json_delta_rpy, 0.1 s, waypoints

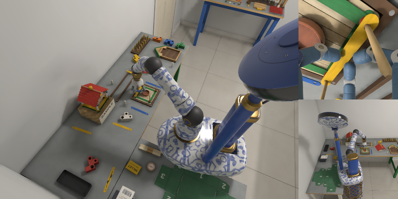R 449 -362 28, -1 -6 -100, 97 -23 1, 15, tips 0 -20 132, 14 8 131, -8 7 131. Base. Camera 212 563 1183, 9 -59 -80, -98 -19 3

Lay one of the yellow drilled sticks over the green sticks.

{"arm": {"position": {"x": 0.1, "y": 0.0, "z": 9.2}, "rotation": {"roll": 0.6, "pitch": -0.3, "yaw": -0.1}, "grip": 0.25, "thumb": {"thumb_x": 0.0, "thumb_y": -6.2, "thumb_z": 0.5}, "index": {"index_x": 8.4, "index_y": 4.7, "index_z": 1.9}, "middle": {"middle_x": -15.0, "middle_y": 6.1, "middle_z": 1.1}}, "base": {"forward": 0.0, "left": 0.6, "turn_left": 0.0}}
